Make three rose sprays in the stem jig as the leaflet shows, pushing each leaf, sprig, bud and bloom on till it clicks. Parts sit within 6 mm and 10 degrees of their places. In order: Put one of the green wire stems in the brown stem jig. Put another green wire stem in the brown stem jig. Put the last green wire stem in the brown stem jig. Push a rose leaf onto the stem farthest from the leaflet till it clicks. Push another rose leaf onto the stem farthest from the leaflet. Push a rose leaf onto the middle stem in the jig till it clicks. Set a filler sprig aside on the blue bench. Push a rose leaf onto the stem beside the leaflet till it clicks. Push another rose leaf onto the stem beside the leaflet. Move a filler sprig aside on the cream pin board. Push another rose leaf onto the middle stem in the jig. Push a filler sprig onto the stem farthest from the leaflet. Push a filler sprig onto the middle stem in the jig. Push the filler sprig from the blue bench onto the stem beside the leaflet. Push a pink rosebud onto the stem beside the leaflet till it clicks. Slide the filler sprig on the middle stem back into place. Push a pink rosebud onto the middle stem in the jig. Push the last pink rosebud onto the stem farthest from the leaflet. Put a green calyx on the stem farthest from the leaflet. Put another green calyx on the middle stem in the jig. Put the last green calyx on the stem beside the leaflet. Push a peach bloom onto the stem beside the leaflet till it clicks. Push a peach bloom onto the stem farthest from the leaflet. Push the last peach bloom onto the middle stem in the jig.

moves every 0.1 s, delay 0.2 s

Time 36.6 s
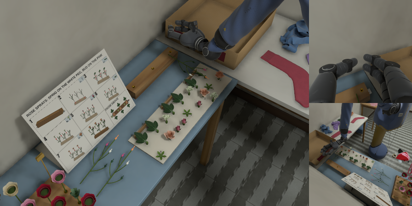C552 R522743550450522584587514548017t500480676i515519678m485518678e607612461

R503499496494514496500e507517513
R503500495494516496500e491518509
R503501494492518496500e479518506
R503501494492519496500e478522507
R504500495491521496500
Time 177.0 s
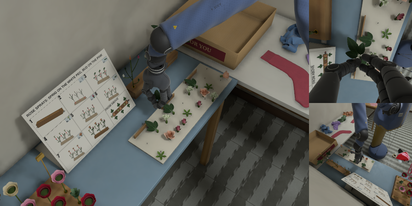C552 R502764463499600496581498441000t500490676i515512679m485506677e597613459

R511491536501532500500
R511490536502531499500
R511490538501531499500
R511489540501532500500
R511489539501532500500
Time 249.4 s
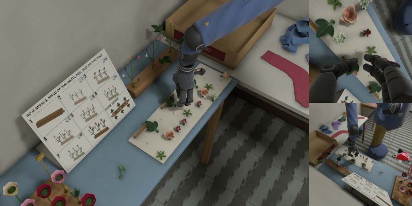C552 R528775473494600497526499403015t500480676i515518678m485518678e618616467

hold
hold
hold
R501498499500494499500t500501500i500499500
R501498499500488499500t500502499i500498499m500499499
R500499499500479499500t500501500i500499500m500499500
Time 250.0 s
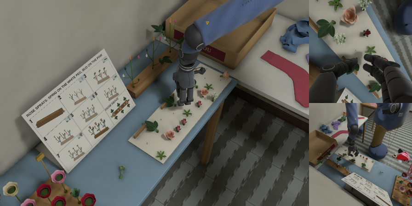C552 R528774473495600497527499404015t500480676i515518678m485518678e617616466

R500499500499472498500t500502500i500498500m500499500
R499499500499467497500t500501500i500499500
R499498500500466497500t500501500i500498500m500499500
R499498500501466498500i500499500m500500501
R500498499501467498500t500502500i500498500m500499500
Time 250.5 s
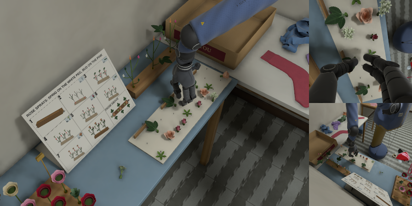C552 R527775473501600496572496430012t500483676i515516678m485517677e609613462

R501498499501468498500t500500501i500501500m500499500e475493487
R500498500501468498500i500501500m500499500
R500498500501468498500t500499500i500501500
R500499499501467498500
R500498499502467499500
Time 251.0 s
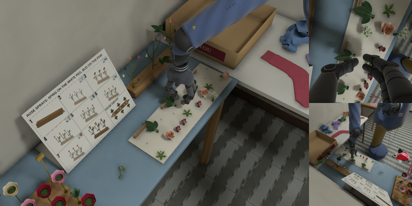C552 R527775473507600500597494477011t500483677i515516678m485516678e598607454

R500498499502468499500
R500498499502467500500
R500498500502466500500
R501498500503467500500
R501498499503469500500
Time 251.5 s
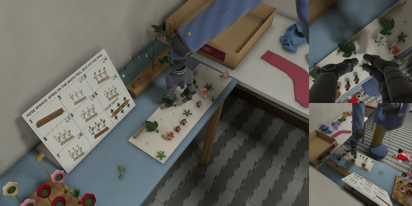C552 R526775473507600507593491536011t500483676i515516678m485516678e590601446

R501498499502475500500
R501498499501483501500
R502499500500492501500
R501498500
R501498500500500500500
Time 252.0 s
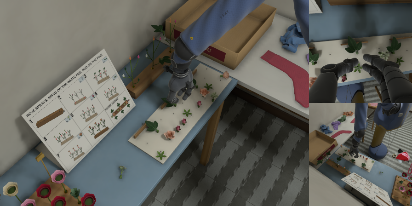C552 R526775473502599513568489573011t500483676i515516678m485516678e587598442

hold
hold
R501503499499500501500
R500508499497500503500
R499514499494499504500
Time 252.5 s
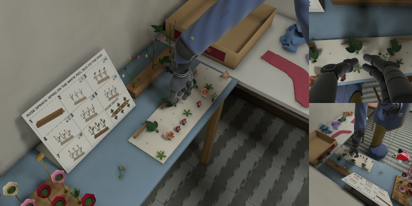C552 R526775473501599512567490573011t500483676i515516678m485516678e587598442

R499518498493499505500
R500517499494499504500
R500513499
R500509499499500501500
R501508498
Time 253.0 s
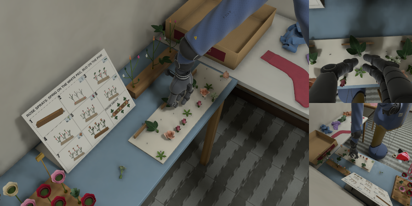C552 R525783473496600503567501574011t500483676i515516678m485516678e590606450

R502505499
R502503500
hold
hold
hold
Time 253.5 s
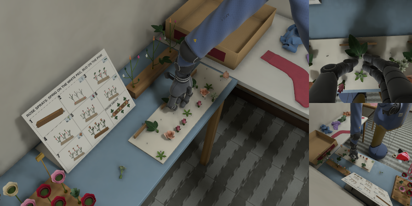C552 R525787473495600503567501574011t500483676i515516678m485515677e590608452

Rm500501501
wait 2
R499499500t500504500i500495500m500496501
R498499500
R498499501t500504500m500495500
R498499500t500504500i500495500m500494500
Rt500504500i500495500m500494499
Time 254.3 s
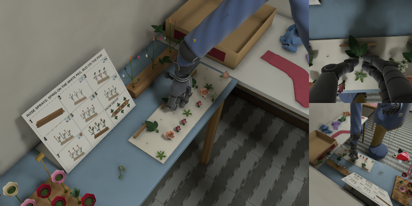C552 R524787473496600503567501574005t500486676i515513678m485514679e589608452

Rt500501500i500499500m500499500
Rt500502498i500497498m500498498
Rt500502498
Rt500504499i500495498m500497499
hold
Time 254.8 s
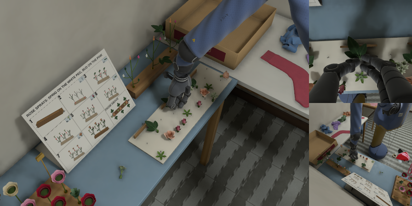C552 R523787473495600503567501574000t500488676i515511678m485508677e589608452

R501497500t500502500i500496499m500499501
R501495500e497501499
R501491499
R502486499t500502499
R501480500
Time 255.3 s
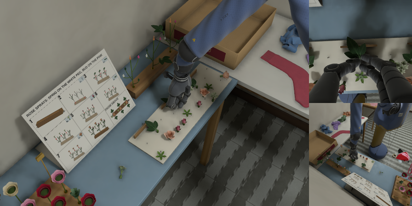C552 R523786473495600503567501574000t500489676i515511678m485507678e589607450

R501477500
R501479499
R501484499
R501492500
R501496500
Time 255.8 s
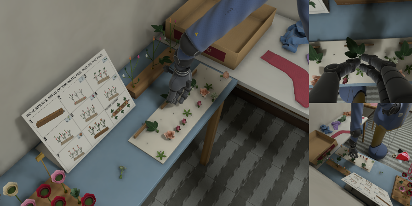C552 R524777473495600503567501574000t500489676i515511678m485507678e593601447

hold
hold
hold
R499496500500506500500
R497494500500513500500
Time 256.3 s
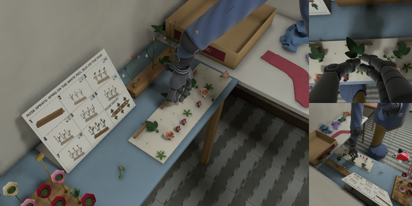C552 R524776473495600503567501574000t500489676i515510678m485507678e593600446

R493491501499522500500
R491489502499529500500
R489488502499533499500
R489488501499534499500
R489488502500533500500
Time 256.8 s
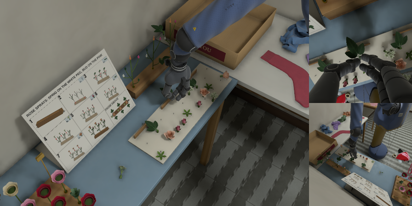C552 R519771474498600503594501535000t500489676i515510678m485507678e596602449

R489489502500533500500m500499499
R489489503499534500500t500503499i500495498
R489490502499534500500
R489490502499534500500
R489490502499534500500
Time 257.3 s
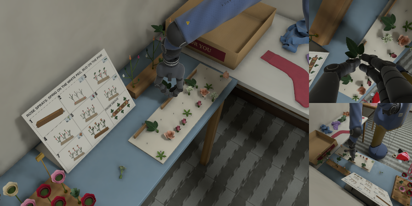C552 R513766476499600502597501474000t500489676i515510678m485506677e599607455

R489490502499533500500e498515510
R488490502500533501500e497515510
R487489502500533501500e498516510
R487490502499533501500
R487491502499532501500
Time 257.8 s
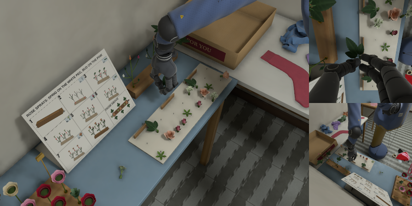C552 R506761477499600500564501423000t500490676i515510678m485506677e600613459

R488490503500533501500
R488491502500533501500
R489490502500533501500
R489491502500534501500
R490491502501534501500
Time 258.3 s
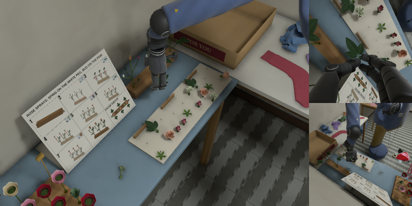C552 R499758478497600500515501401000t500490676i515510678m485506677e601620464

R489491502501533501500
R489491502501531501500
R491491501500524501500
R495494500500517500500
R498496500501509500500
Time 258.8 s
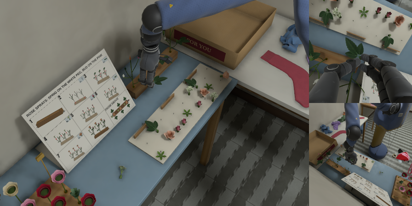C552 R493754480496600502460501408000t500490676i515510678m485506677e600627468

R500497500t500501500i500496499m500501501
hold
hold
Rt500502499
hold
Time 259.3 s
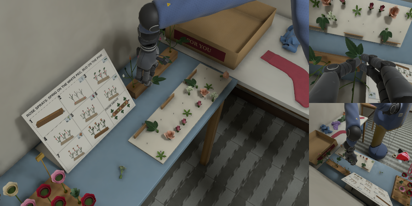C552 R492753480497600503453501412000t500489677i515510678m485507678e599628468

hold
R498498502e492503499
R493498506
R487498511
R484499515
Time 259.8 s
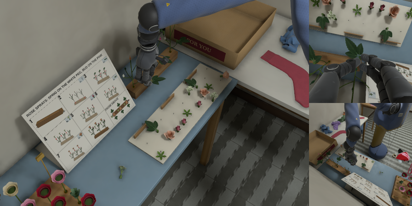C552 R490753482497600503453501412000t500489676i515510678m485507678e597628467

R482500516
R483501515
R487502512
R492503508
R497503503
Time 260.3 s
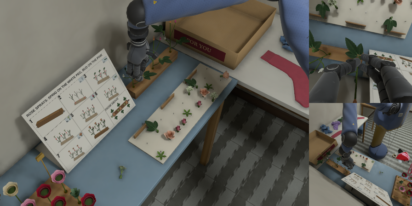C552 R481754489497600503453501412000t500489676i515510678m485507678e588632466

R499503500
R501504500
R502504500
R502503500
hold
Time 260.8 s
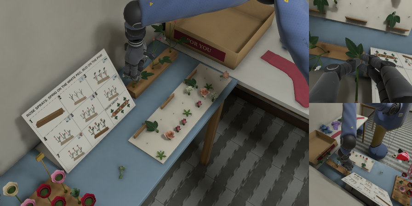C552 R480757490497600503453501412000t500489676i515510678m485507678e587634466

R501499499501500500500
hold
hold
hold
hold
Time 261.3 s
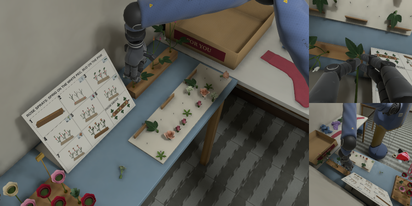C552 R480758490497600504453502412000t500489676i515510678m485507678e586635466

Rt500501500i500498499
Rt500500501i500499500
Rt500498500i500502500m500502500
Rt500497500i500503500m500503500
Rt500496499i500504500m500505500
Rt500492500i500508500m500510500
Rt500485500i500515500m500517501
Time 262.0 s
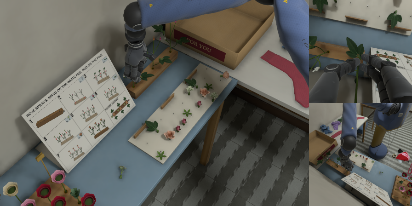C552 R480758490497600504453502412003t500486677i515512678m485510678e586635466

Rt500482500i500519499m500520500
hold
Ri500508500m500509500
hold
hold
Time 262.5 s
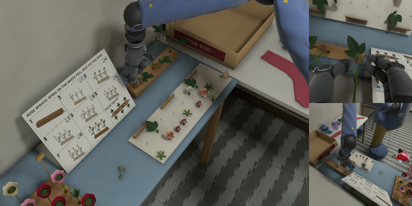C552 R480758490497600504453502412042t500467676i515532678m485531678e586635466

R502498498
R503497496
R504497494
R504496493
R504497493
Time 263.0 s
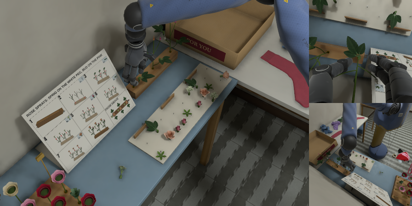C552 R480758489497600504453502412044t500466676i515532678m485532678e587634466

R504497494
R505498495
R504498496
R503498497
hold
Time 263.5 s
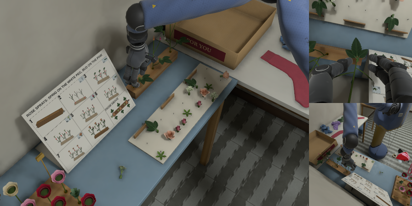C552 R482757486497600504453502412044t500466676i515532678m485532678e589633467

hold
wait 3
R502499499
R502499498
R503499498
R503498498
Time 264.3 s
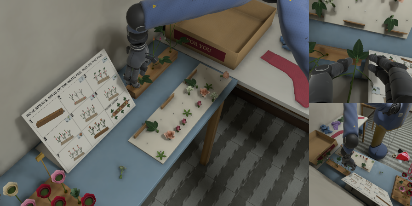C552 R482757486497600504453502412044t500466676i515532678m485532678e589633467

hold
hold
hold
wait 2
R500497500
R499495500
